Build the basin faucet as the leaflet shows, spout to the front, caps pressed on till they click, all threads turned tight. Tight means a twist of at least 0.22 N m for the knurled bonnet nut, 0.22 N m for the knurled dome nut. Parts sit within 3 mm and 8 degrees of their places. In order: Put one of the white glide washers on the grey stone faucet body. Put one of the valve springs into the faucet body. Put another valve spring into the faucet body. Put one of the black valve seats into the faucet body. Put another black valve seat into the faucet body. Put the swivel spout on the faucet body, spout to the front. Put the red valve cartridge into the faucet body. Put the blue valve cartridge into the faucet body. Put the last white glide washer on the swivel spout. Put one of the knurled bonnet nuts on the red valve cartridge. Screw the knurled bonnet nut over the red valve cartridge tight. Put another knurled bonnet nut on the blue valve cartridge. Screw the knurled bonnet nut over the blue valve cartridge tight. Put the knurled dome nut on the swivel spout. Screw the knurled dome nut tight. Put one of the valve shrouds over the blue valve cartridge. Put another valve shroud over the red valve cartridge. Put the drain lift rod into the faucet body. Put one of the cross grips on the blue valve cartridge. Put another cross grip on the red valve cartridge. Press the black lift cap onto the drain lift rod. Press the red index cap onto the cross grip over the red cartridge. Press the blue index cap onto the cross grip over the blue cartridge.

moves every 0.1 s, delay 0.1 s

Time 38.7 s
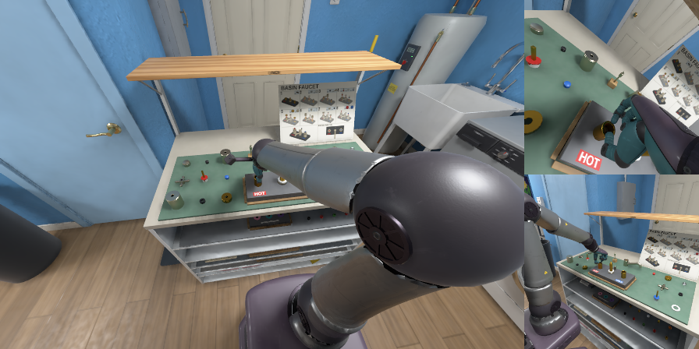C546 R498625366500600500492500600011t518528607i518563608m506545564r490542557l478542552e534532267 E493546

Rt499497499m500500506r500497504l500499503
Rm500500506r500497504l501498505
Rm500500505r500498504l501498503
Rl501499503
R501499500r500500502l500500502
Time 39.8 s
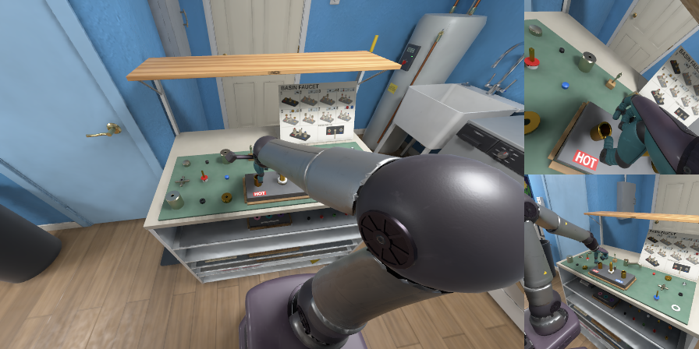C546 R499623367500600500492500600020t517522606i517571608m506544574r490540566l478539560e534532266 E493546

R551476526500502500500
R559481531501503500500
R564489533500504500500
R565495534
R566500535500503500500
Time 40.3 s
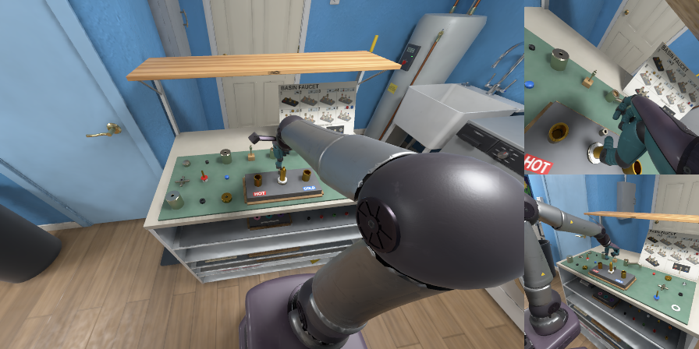C546 R518614377500600500495500600020t517522606i517571608m506544574r490540566l478539560e534532268 E493546

R566504535501503500500
R566506534501504500500
R566508534501504500500
R566509534
R566510534500503500500
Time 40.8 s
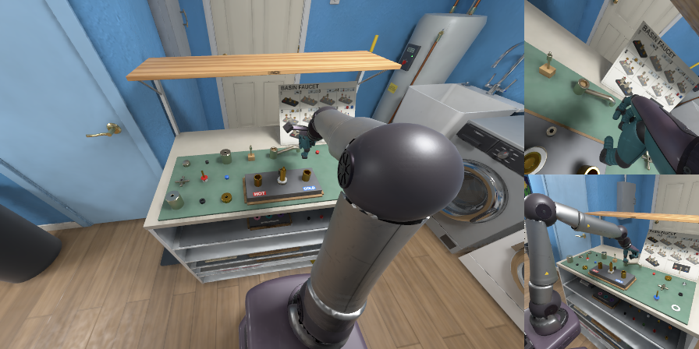C546 R545615392500600500500500600020t517522606i517571608m506544574r490540566l478539560e535534282 E493546

R566510534500503500500
R565511533501504500500
R565511533501504500500
R565512533
R565513534501503499500
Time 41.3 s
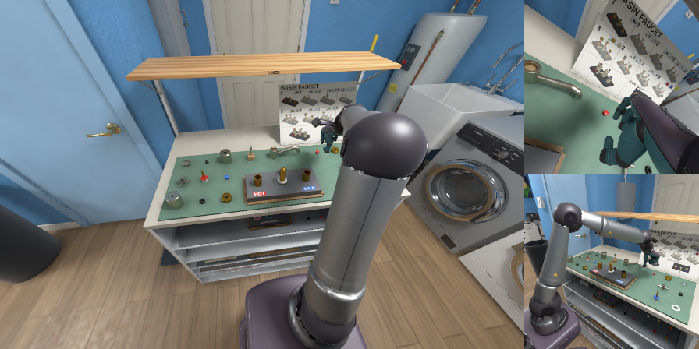C546 R572620406499600499504501600020t517522606i517571608m506544574r490540566l478539560e544540300 E493546

R564514533501503499500
R563515533501504500500
R563516533500504500500
R563518533500504500500
R559521530
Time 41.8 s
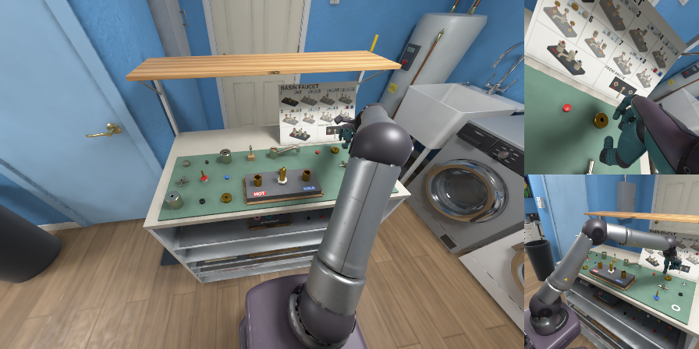C546 R598626420499600500509501600020t517522606i517571608m506544574r490540566l478539560e558554317 E493546

R552523526501502500500
R540523520501502500500
R526521514
R514516507
hold
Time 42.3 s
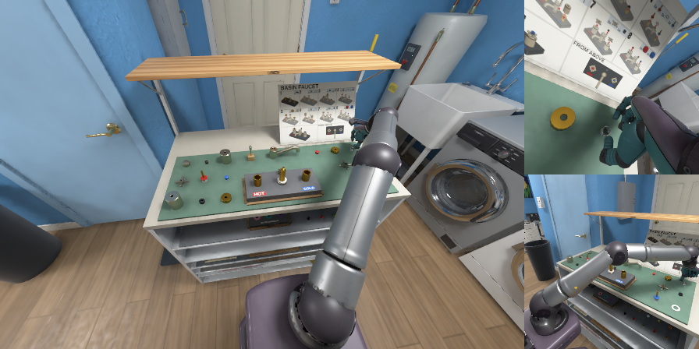C546 R618635430499600499512501599020t517522606i517571608m506544574r490540566l478539560e571575328 E493546

hold
hold
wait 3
R498499499
hold
hold
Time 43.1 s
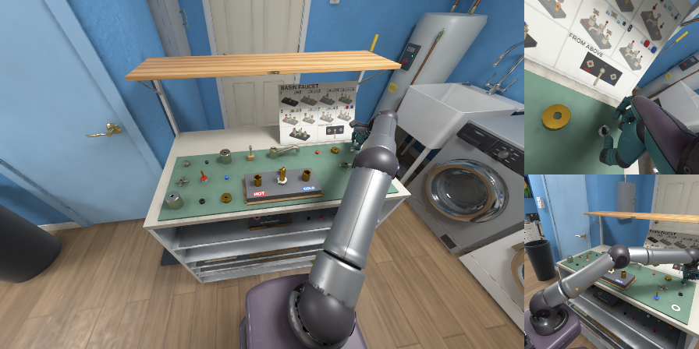C546 R620638431499600500512500599020t517522606i517571608m506544574r490540566l478539560e573578329 E493546

hold
R499498499
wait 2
R499503499
R499507499
R499510499
R499511499
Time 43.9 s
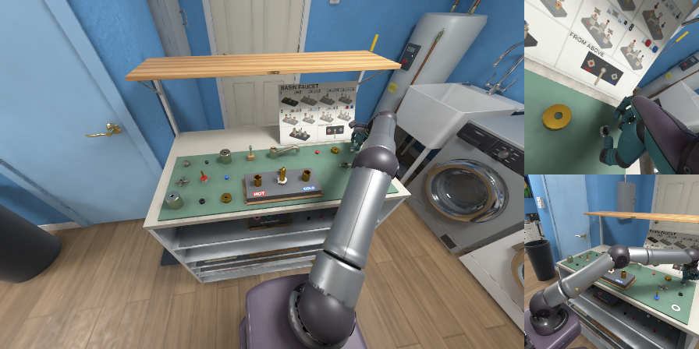C546 R620639431499600500512500599020t517522606i517571608m506544574r490540566l478539560e572577329 E493546

R499509498
R500507498
R500504499
hold
hold
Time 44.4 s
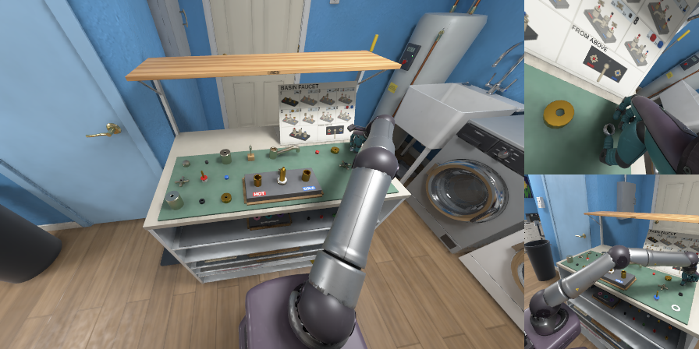C546 R620642431499600500512500599020t517522606i517571608m506544574r490540566l478539560e573578330 E493546

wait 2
Rt500505500i500495500
hold
Ri501495500
Ri501495500
Rt501501500i501495500
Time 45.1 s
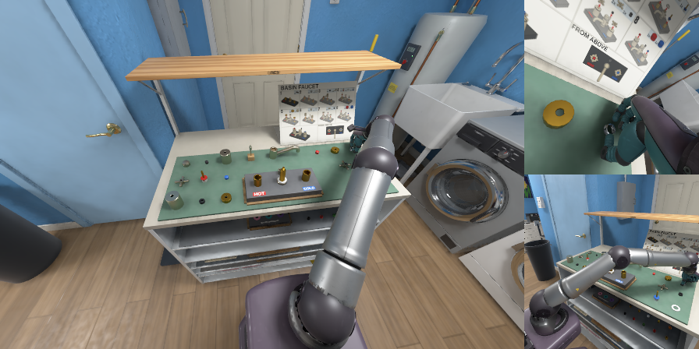C546 R620643431499600500512500599013t517527607i517567608m506544574r490540566l478539560e573578330 E493546

Rt500502500i500495500
Rt500503500i500495500
Rt500504500i500495500
Rt500501500i500499500
Rt501502498i501498498m500500499r500500499l500500499
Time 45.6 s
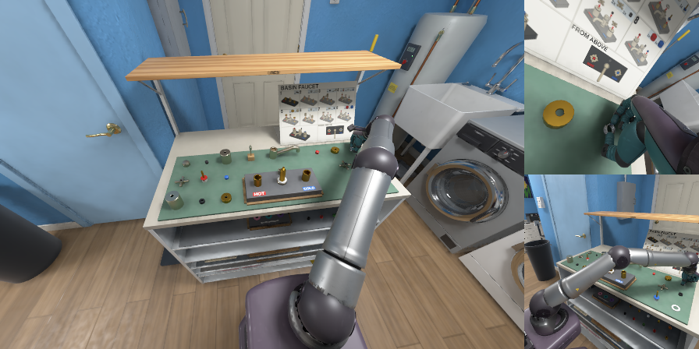C546 R620642431499600500512500599008t517529607i518561609m506544574r490540566l478539560e573578330 E493546

Rt501503497i501496497m500500497r500500497l501500497
hold
R499497498t500504498i501494498m500500497r500500497l501501497
R499494498m500500497r500500497l500500498
R498488498m500500497r500500497l500500498
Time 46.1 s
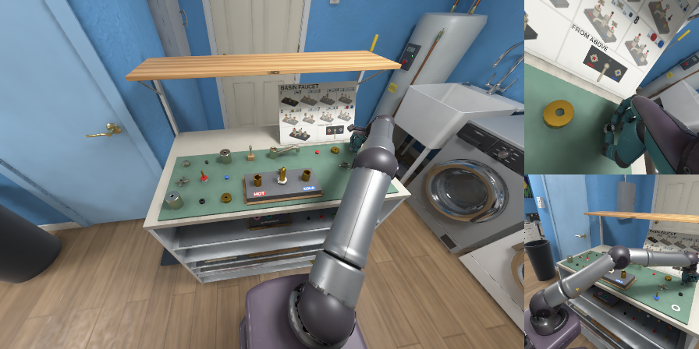C546 R620642431499600500512500599007t518530607i518561608m506544571r490540562l479540556e573578330 E493546

R496482497m500500497r500500497l500500498
R491475492499500500500
R482469485498500500500m500500497r500501498l500501498
R472466477496500500500
R462466469495499500500
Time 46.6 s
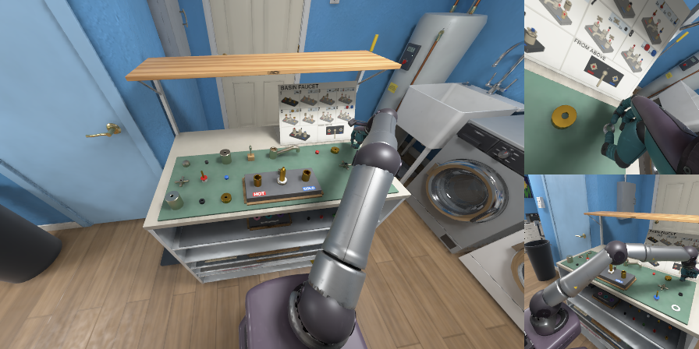C546 R616634428499600498512502599007t518530607i518561609m506544566r490541559l479540553e570573328 E493546

R456469464494499500500m500501499r499501499l500501499
R452473460493499501500
R450477459493499501500
R449480458492499501500
R448483458492499501500
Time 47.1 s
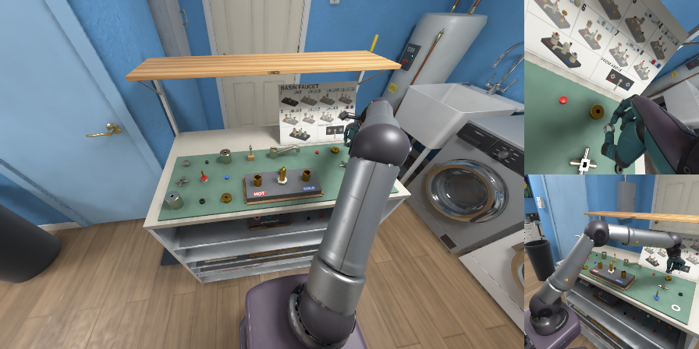C546 R598623414499600490511510599007t518530607i518561609m506545565r490542558l478541552e558554316 E493546

R448486457492499501500
R448489457492499501500
R447492457493499501500
R447494457492499501500
R447497457492499501500
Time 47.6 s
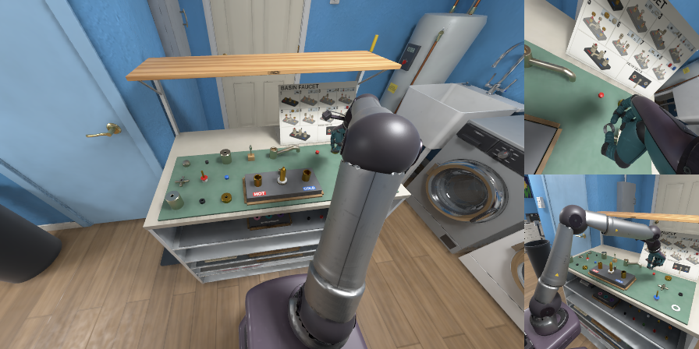C546 R576618396498598480510520597007t518530607i518561609m506545565r490542558l478541552e545542302 E493546

R448499457492498501500
R448502457492498501500
R452504460493499501500
R457507464494499501500
R466509472495499500500
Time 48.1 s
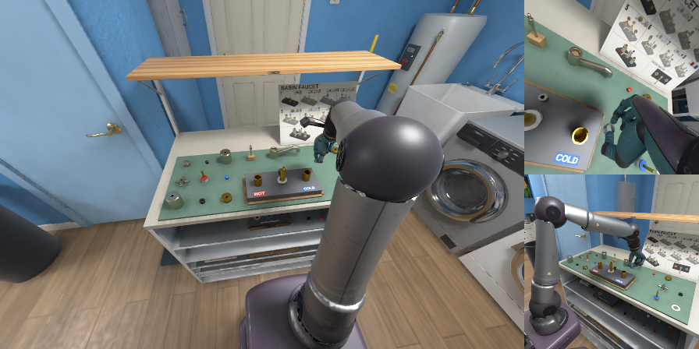C546 R555618379497595470508530595007t518530607i518561609m506545565r490542558l478541552e537535287 E493546

R476510480496499500500
R486509487
hold
Rt499503498r500501500
hold
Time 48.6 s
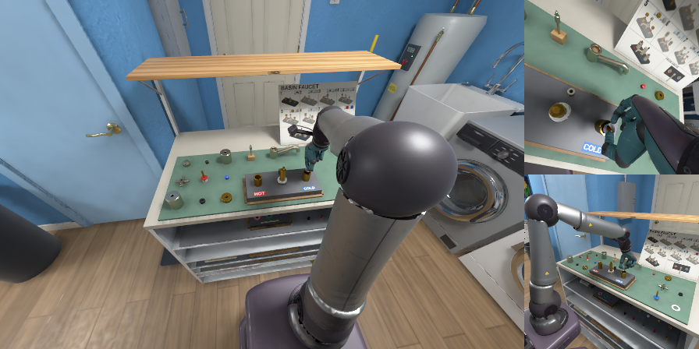C546 R547622372498594466507534594007t518530607i518561609m506545565r490542558l478541552e535534282 E493546

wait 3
R501500499
hold
hold
R501502499
R501504499
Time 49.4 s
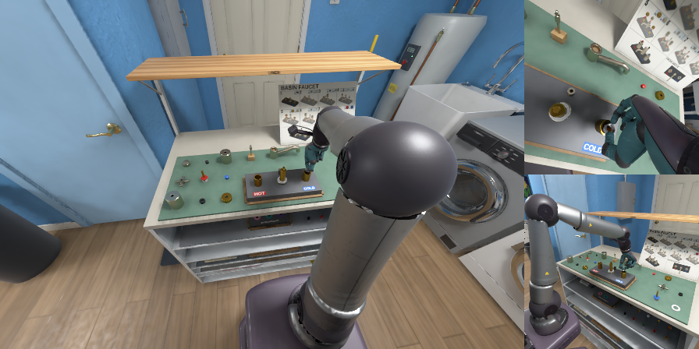C546 R547622372498594466507534594007t518530607i518561609m506545565r490542558l478541552e535534282 E493546

R501505499
R501505500
R501503501503500500500
R501501502507501500500
R501500500513501499500
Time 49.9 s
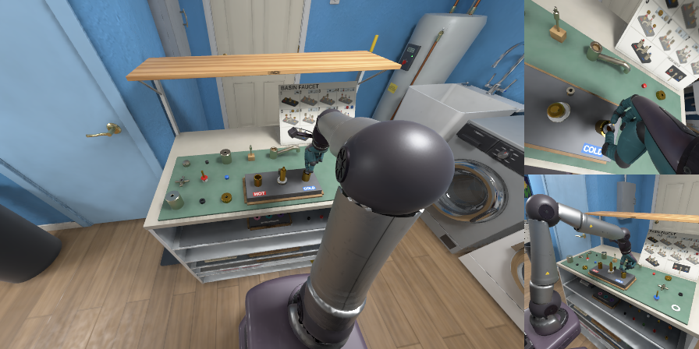C546 R547624373498594467507533594007t518530607i518561609m506545565r490542558l478541552e535534282 E493546

R500500498518500499500
R500501496520500499500
R500502496520500499500
R501503496517500499500
R500503496513500499500
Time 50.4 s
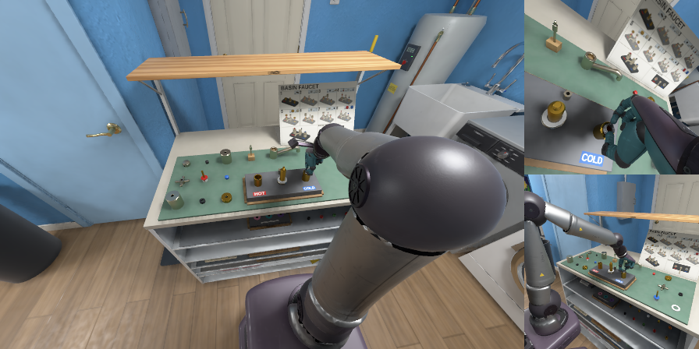C546 R547625373499600491508509599007t518530607i518561609m506545565r490542558l478541552e535532273 E493546

hold
R500501498
hold
R501500499
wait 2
Rt500501499i501497498
